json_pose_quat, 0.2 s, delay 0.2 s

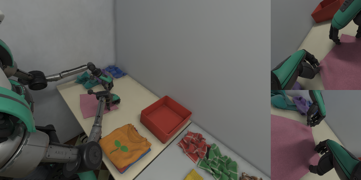R 494 48 24, 2 0 -100, 86 51 2, 53, tips 15 13 124, 21 81 125, 4 81 125, -13 82 122, -28 84 109. L 559 202 42, 0 0 -100, -82 58 0, 1, tips 16 -41 123, 22 -57 125, 4 -56 125, -13 -51 122, -27 -53 109. Base. Camera 166 -516 707, 54 55 -63, 76 -65 8
{"right": {"position": [0.494, 0.048, 0.024], "rotation": [0.007, 0.496, 0.868, 0.007], "gripper": 0.053, "thumb": [0.015, 0.013, 0.124], "index": [0.021, 0.081, 0.125], "middle": [0.004, 0.081, 0.125], "ring": [-0.013, 0.082, 0.122], "little": [-0.028, 0.084, 0.109]}, "left": {"position": [0.559, 0.202, 0.042], "rotation": [0.001, -0.459, 0.888, 0.002], "gripper": 0.001, "thumb": [0.016, -0.041, 0.123], "index": [0.022, -0.057, 0.125], "middle": [0.004, -0.056, 0.125], "ring": [-0.013, -0.051, 0.122], "little": [-0.027, -0.053, 0.109]}, "base": [0.000, 0.000, 0.000]}

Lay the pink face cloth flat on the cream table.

{"right": {"position": [0.495, 0.048, 0.021], "middle": [0.004, 0.080, 0.125], "little": [-0.027, 0.083, 0.109]}, "left": {"position": [0.558, 0.201, 0.041], "gripper": 0.000, "thumb": [0.017, -0.055, 0.117], "index": [0.021, -0.047, 0.122], "middle": [0.004, -0.052, 0.123]}}
